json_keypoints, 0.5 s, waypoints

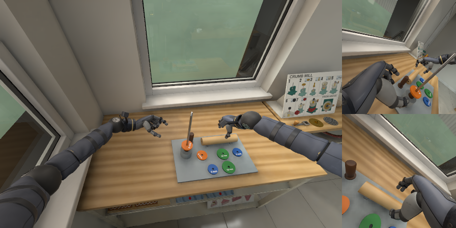R 596 -313 125, -1 0 -100, 100 8 -1, 58, tips 15 11 124, 24 83 125, 6 84 125, -10 40 66, -21 40 60. L 585 20 174, -39 -83 -40, -90 44 -5, 43, tips 15 -7 124, 15 -86 125, 6 -44 74, -10 -40 66, -21 -39 60. Base. Camera 132 -4 726, 71 -3 -70, -4 -100 0
{"right": {"points": [596.6, -313.0, 245.2, 557.0, -316.0, 125.4, 634.7, -309.6, 125.0], "thumb": [15.3, 10.6, 124.3], "index": [23.5, 83.4, 125.4], "middle": [6.4, 83.7, 125.1], "ring": [-10.1, 40.3, 66.4], "little": [-20.9, 39.5, 59.8]}, "left": {"points": [630.9, 120.2, 222.4, 556.3, 34.3, 172.9, 612.8, 6.6, 175.9], "thumb": [14.9, -6.8, 124.1], "index": [15.1, -85.7, 125.4], "middle": [6.3, -43.8, 73.9], "ring": [-9.9, -39.9, 65.7], "little": [-21.0, -39.0, 59.6]}, "base": [0.0, 0.0, 0.000]}

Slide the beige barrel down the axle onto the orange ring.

{"right": {"points": [603.5, -309.3, 194.2, 564.6, -312.5, 74.2, 642.5, -306.1, 74.2], "thumb": [15.4, 10.3, 124.3], "index": [23.3, 82.8, 125.7], "middle": [6.3, 84.0, 125.1], "ring": [-10.1, 40.3, 66.6], "little": [-20.6, 39.5, 59.7]}, "left": {"points": [625.6, 158.9, 211.6, 555.7, 58.4, 191.3, 614.8, 36.9, 191.6], "thumb": [14.8, -6.6, 124.1], "index": [15.2, -85.6, 125.4], "middle": [6.3, -43.9, 73.2], "ring": [-9.9, -39.9, 65.5], "little": [-20.7, -38.9, 59.7]}, "base": [-0.2, 0.0, 0.001]}
